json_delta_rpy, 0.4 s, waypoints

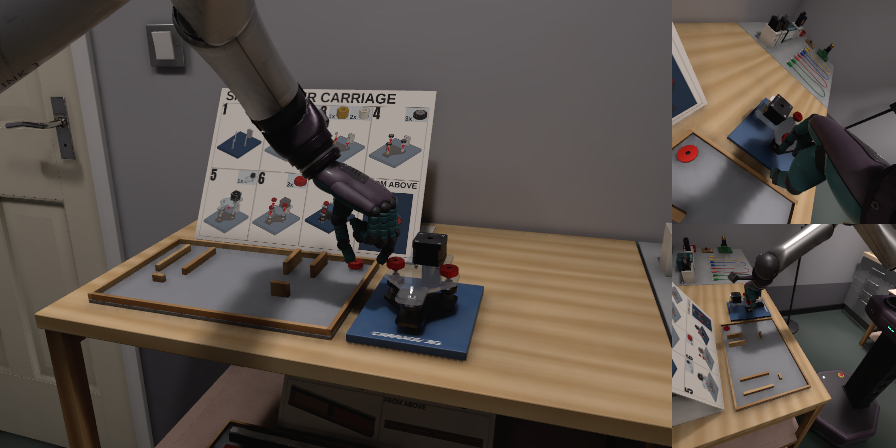R 645 -181 81, 0 -1 -100, 25 -97 1, 18, tips 15 22 124, 16 66 125, 6 44 74, -10 40 66, -21 39 59. Camera -26 -503 388, 83 46 -33, 48 -88 -2

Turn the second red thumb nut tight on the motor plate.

{"arm": {"position": {"x": 12.4, "y": -4.8, "z": -0.9}, "rotation": {"roll": 0.1, "pitch": 0.0, "yaw": 0.0}, "grip": 0.25, "thumb": {"thumb_x": 0.2, "thumb_y": 0.4, "thumb_z": 0.0}, "index": {"index_x": -1.2, "index_y": 12.5, "index_z": 1.1}, "middle": {"middle_x": -0.2, "middle_y": 0.0, "middle_z": -0.2}, "ring": {"ring_x": 0.0, "ring_y": 0.0, "ring_z": 0.1}, "little": {"little_x": 0.1, "little_y": 0.1, "little_z": 0.0}}}
